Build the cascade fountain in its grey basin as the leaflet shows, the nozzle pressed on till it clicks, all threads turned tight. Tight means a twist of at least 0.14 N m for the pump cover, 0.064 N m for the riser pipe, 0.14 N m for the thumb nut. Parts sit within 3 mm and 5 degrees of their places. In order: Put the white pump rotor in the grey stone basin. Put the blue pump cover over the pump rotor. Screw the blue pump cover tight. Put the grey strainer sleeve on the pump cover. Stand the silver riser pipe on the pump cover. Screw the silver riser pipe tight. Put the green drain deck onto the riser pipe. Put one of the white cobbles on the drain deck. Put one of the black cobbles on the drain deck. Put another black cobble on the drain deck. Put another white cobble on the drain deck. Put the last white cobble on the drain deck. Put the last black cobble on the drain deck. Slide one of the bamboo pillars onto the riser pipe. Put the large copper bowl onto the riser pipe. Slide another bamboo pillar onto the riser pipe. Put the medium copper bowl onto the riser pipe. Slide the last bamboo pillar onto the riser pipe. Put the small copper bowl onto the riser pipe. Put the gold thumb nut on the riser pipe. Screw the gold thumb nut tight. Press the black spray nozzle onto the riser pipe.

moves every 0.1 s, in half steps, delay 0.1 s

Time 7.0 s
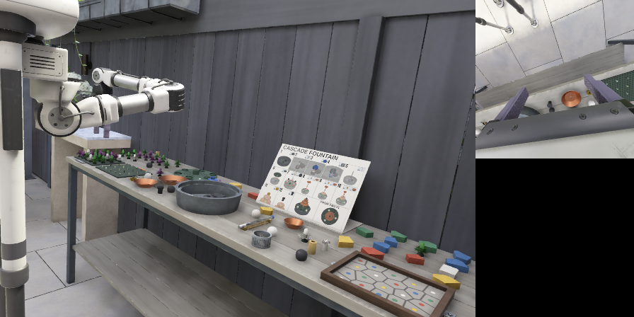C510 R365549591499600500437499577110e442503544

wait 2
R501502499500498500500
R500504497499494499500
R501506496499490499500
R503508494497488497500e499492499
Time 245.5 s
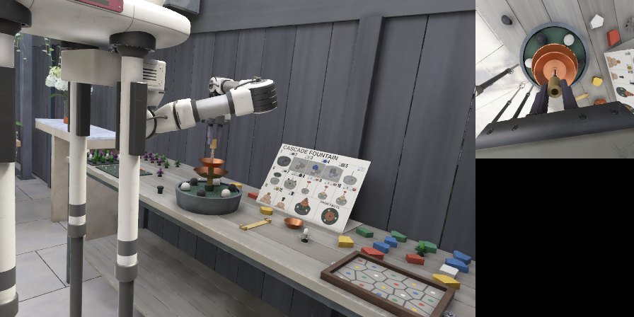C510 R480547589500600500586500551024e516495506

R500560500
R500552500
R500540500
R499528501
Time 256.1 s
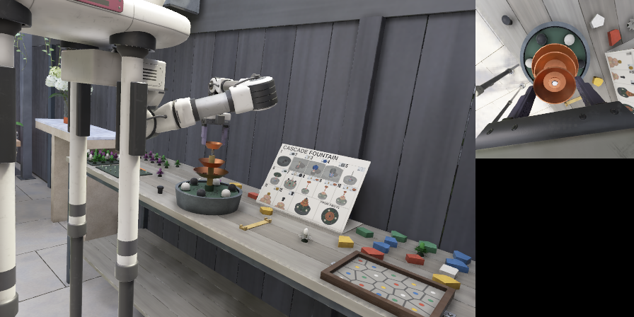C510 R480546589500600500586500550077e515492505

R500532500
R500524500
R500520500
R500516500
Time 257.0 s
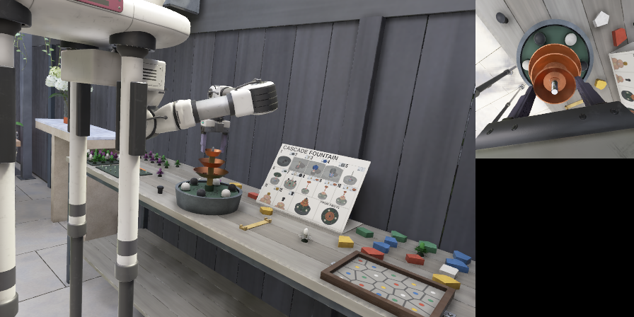C510 R480554589500600500586500551077e517496506

hold
hold
hold
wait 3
R491482508500496500500
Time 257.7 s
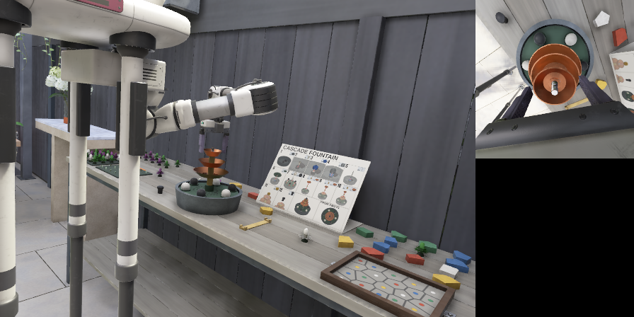C510 R480555589500600500586500551092e517496506

R478472521500490500500
R457490545500480500500
R438520566500470500500
R427538577501464501500
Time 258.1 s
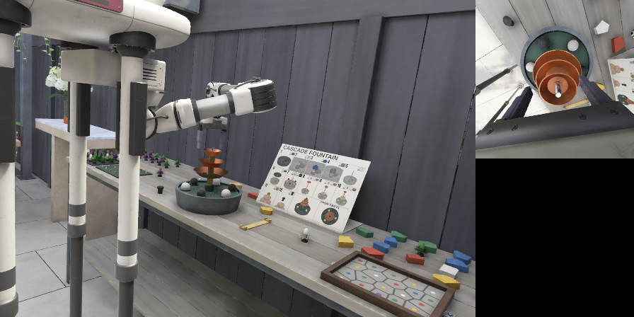C510 R477551592500600500584500555092e516494512

R425540578501464501460
R423540575501466501460
R420540572503466500460
R417540570503466500500
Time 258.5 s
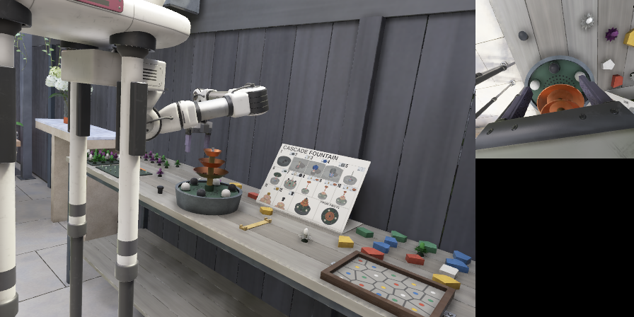C510 R462559607499600500568501574092e512499534

R414540567501466501465
R413540562501468501500
R409540558501470501500
R406540555501472499500
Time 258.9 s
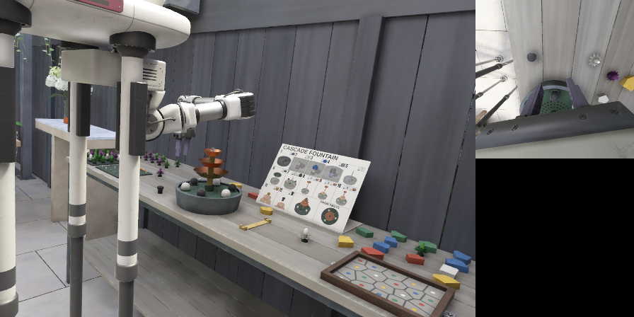C510 R442568623499600500545501589045e502504555

R404538554501472499500
R405540551501470501500
R406540550501470501500
R405542548500470500500
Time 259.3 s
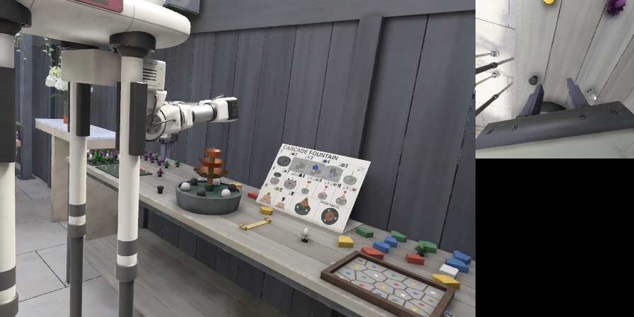C510 R425575633499600500528500596045e488510572

R405542548501470499500
R403544547501468499500
R406544547503468500500
R410548543503470500500
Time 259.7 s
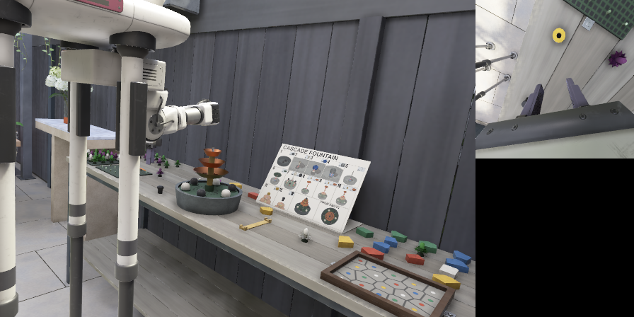C510 R402586645500600499503501600045e470516585

R417550538501474499500
R442546529500480500500
R467542518501488501500
R490526507
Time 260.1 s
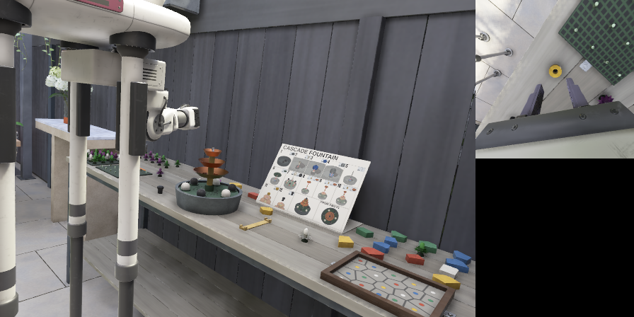C510 R385596652500600499484501599045e451523591

hold
R500498500
hold
hold
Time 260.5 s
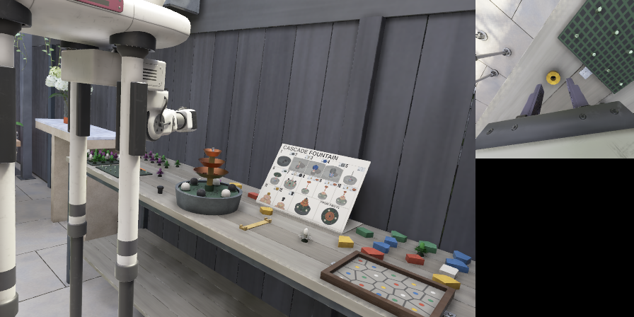C510 R384599653500600500482500598045e450525592

hold
R500518497
R499534496
R499542496
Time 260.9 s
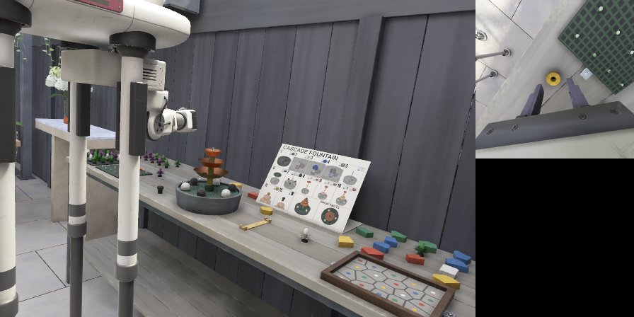C510 R384601653500600500482500598045e450526592

R500538497
R500526497
hold
hold
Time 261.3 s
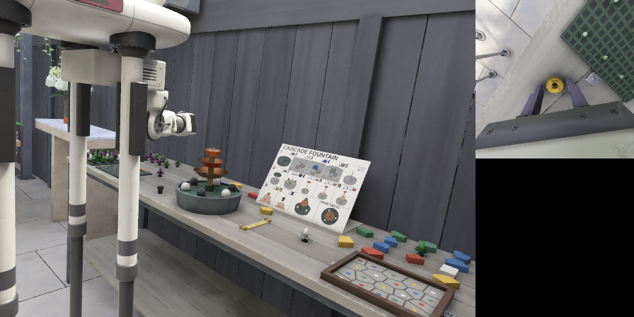C510 R384608652500600500482500598045e449530592

R500498500500500500495
hold
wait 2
R500500500500500500495
R500500500500500500495
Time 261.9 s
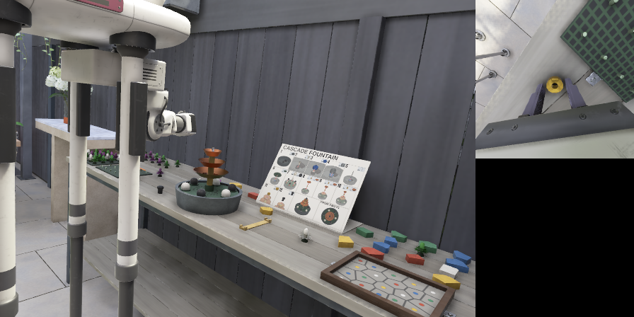C510 R384608652500600500482500598038e449529592

R500500500500500500495
R500500500500500500495
R500500500500500500495
R500500500500500500495
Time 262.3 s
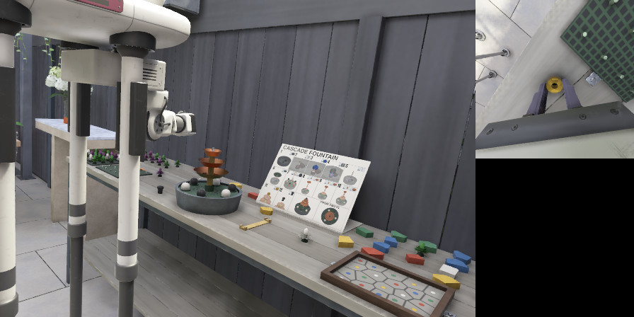C510 R384608652500600500482500598030e449529592

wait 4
R500476500
R504448499500496500500
R513418493500488500500
R526404486500478500500
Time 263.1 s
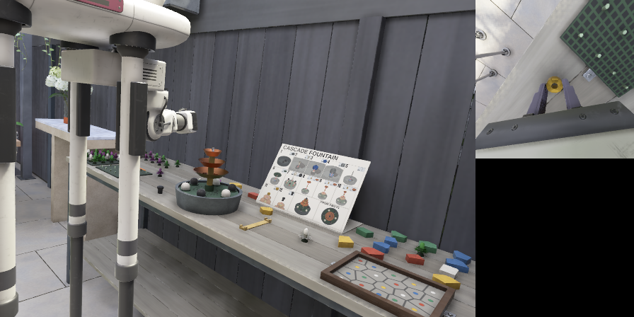C510 R384601652500600500480500598030e450527592

R544402477500470500500
R558414465499464499500
R573428454499462499500
R580440447499462499500
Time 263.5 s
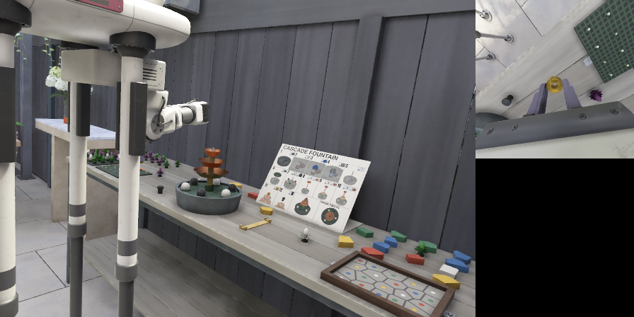C510 R394581646500600500458500591030e461516588

R587450443500462500500
R589456439500462500500e591482445
R591458439499462499500
R590458440499462499500
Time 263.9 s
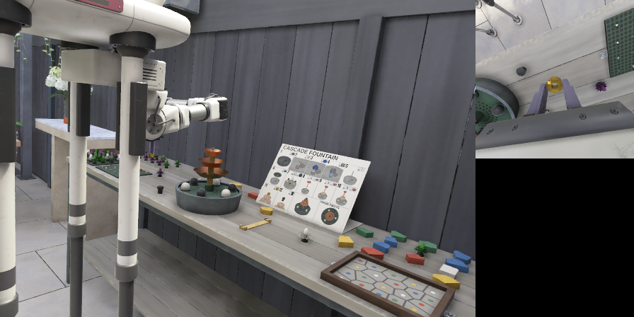C510 R412571634500600501435499576030e480510578

R590458440497464500500
R590460438497464500500
R590460440500464500500
R590460440500462500500
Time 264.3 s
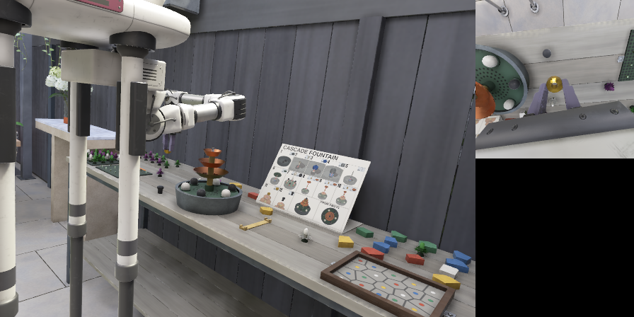C510 R431562622500600500418500557029e496506563

R590458440499462499495
R590458440499464499500
R590458440500464500500
R590460440500464500500
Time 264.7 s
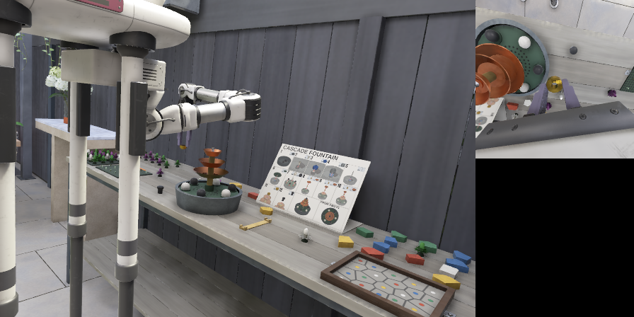C510 R450553609500600500406500533029e509504545

R589460439499464499500
R589460442499464499500e524476401
R587462443499464501500e518474401
R583468445500466500500
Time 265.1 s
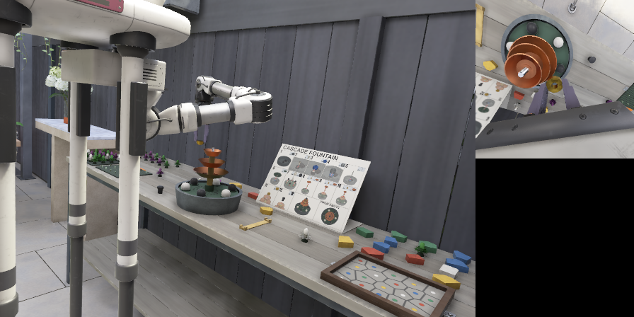C510 R468545597500600500400500507029e516503524

R563490458500474500500
R540508475499482499500
R517512489
hold
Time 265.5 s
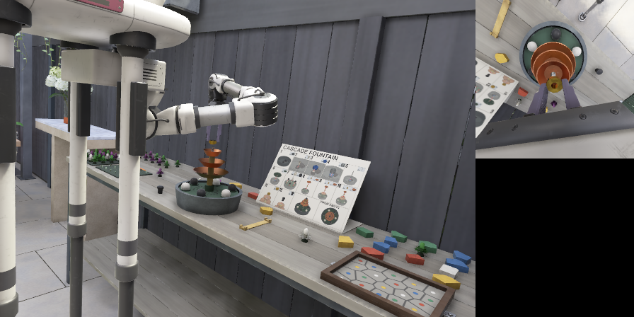C510 R480543589500600500401500490029e519504510

R501500499
hold
hold
hold
R499506501
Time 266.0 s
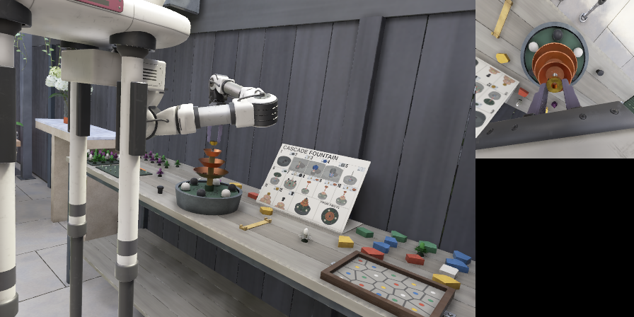C510 R480544589500600500401500490029e519505509

R500512500
R500516500
R501514501
hold
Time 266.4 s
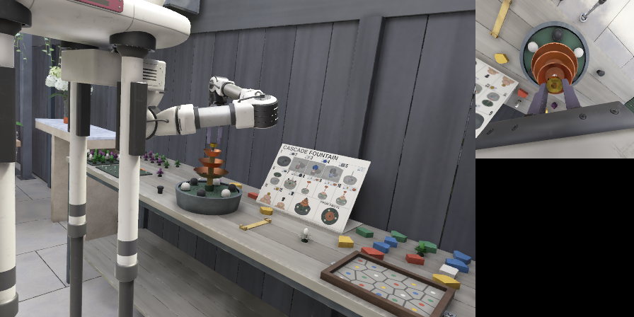C510 R480546589500600500401500490029e519506509

R500502500
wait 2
R500500500
hold
R500502500
R500512500
R500524500
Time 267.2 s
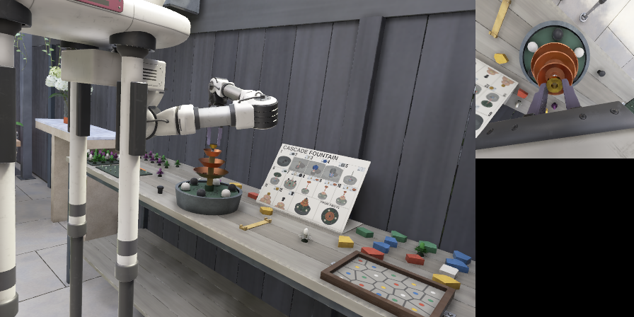C510 R480547589500600500401500490029e519506509

R500526500
R500522500
hold
hold
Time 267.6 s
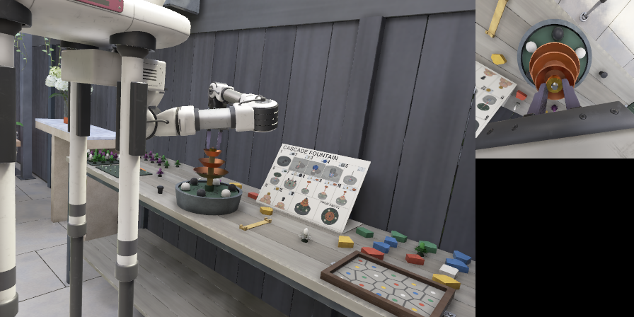C510 R480552589500600500401500490029e519509509

hold
R500500500500544500500
R500502500500590500500
R500502500500612500500
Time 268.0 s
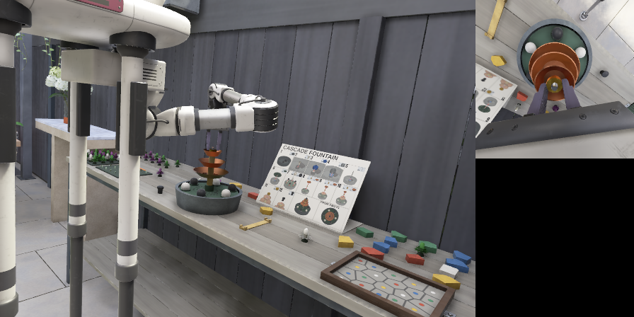C510 R480552589500600500400500500029e519508509

R500502500500614500500
R500502500500614503500
R499502499500612503500
R499502499500612500500
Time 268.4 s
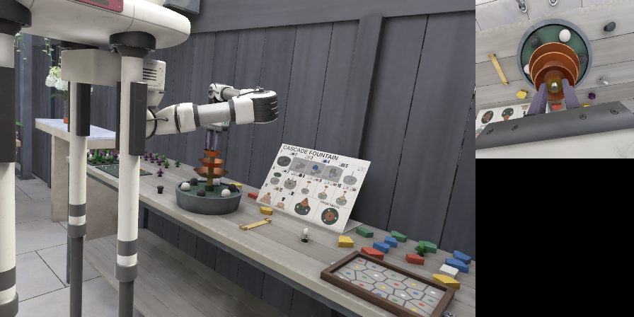C510 R480552589500600500432500573029e518501507

R499502501500614500500
R499502501499614501500
R499502501500612503500e497486497
R499502501501612501500e497494497
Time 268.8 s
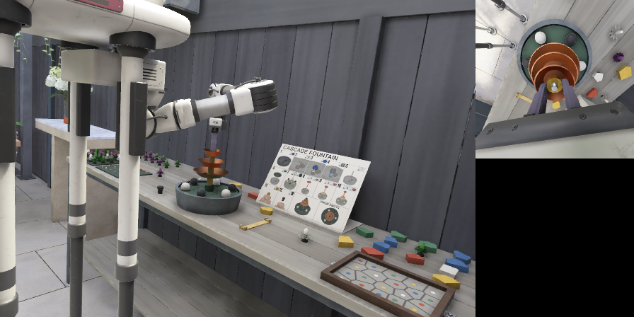C510 R480552589500600500496500600029e516494506

R499502501500614500500e501504501
R499502501500614500500e501504501
R499502501500612500500e500498500
R500502503500612500500e501504501
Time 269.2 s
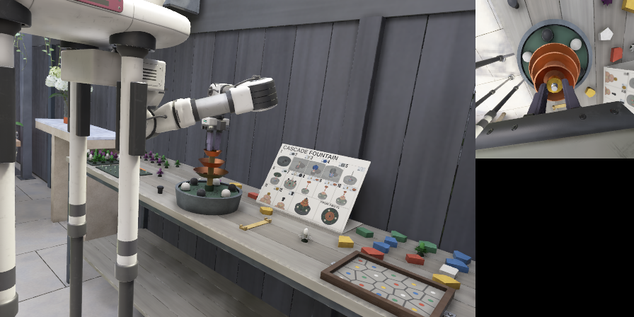C510 R480552589500600500577500564029e516493505

R499502504500614500500
R499502504501614501500e503508503
R500502503501614501500e503506500
R501502504500614500500e499494499
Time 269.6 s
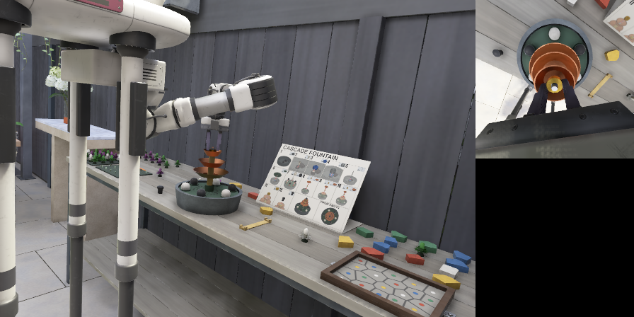C510 R480552589500600499599500488029e515492505

R501502504500614500500e501500501
R501502504500612500500e500498500
R503502503500612500500e503508500
R503502503500614500500e500500500
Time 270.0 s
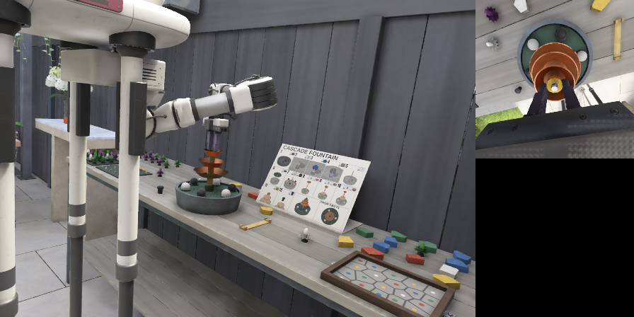C510 R480552589500600500560500420029e515492505

R503502503500614500500e501504501
R501502501500614500500e501500501
R501502501499614499500
R501502501499612499500e489468497
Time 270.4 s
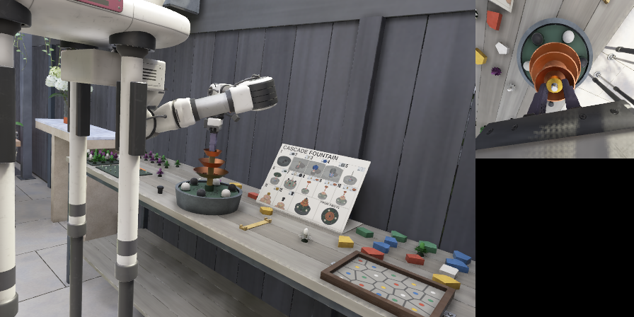C510 R480552589499600500492500400029e516493505

R503502500500606500510
R503502500500568500506
R501502499500526500500
R500500500500504500500
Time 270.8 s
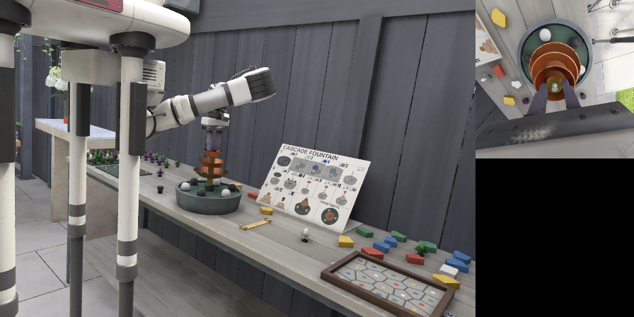C510 R480552589500600500425500434029e513486505

hold
hold
hold
hold
hold
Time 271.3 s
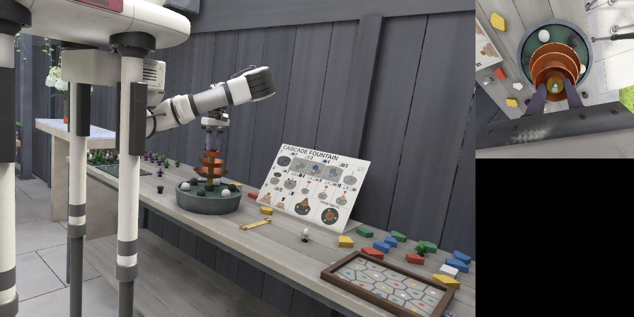C510 R480552589500600500422500437035e513486505

R500500500500456500500
R500500500500412500500
R500502500500392500500
R500500500500392500500e517546509
